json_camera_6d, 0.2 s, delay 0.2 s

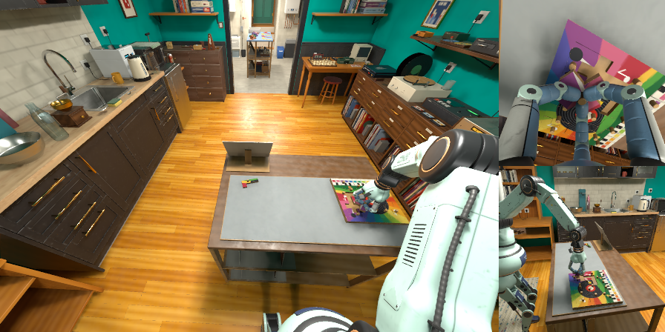R 532 180 774, 0 70 71, 10 -71 70, 7, tips 0 -11 131, 9 6 132, -11 6 131. Base. Camera 1563, 0 -70 -72
{"arm": {"position": [0.532, 0.180, 0.774], "rotation": [-0.995, -0.071, 0.068, 0.099, -0.711, 0.696], "gripper": 0.007, "thumb": [0.000, -0.011, 0.131], "index": [0.009, 0.006, 0.132], "middle": [-0.011, 0.006, 0.131]}, "base": [0.000, 0.000, 0.000]}

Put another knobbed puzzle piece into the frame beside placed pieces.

{"arm": {"position": [0.517, 0.175, 0.801], "rotation": [-0.932, 0.261, -0.253, -0.363, -0.667, 0.650], "gripper": 0.000, "thumb": [0.000, -0.001, 0.124], "index": [-0.004, -0.003, 0.120], "middle": [0.003, -0.002, 0.120]}, "base": [0.000, 0.000, 0.000]}
